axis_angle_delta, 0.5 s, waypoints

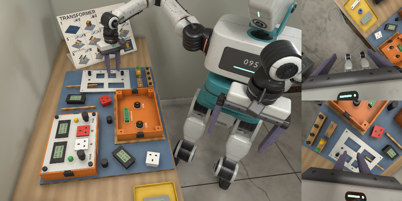R 158 -597 108, 4 -2 -100, 89 -46 4, 41. L 440 22 293, 0 0 -100, 0 -100 0, 128. Base. Camera 846 -59 771, -63 -29 -72, -45 89 4

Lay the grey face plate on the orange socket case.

right position: -1.3 -5.0 -0.3; rotation: -0.03 -0.03 -1.00 21.1
left position: 0.0 0.0 0.0
base: 0.0 0.0 0.0
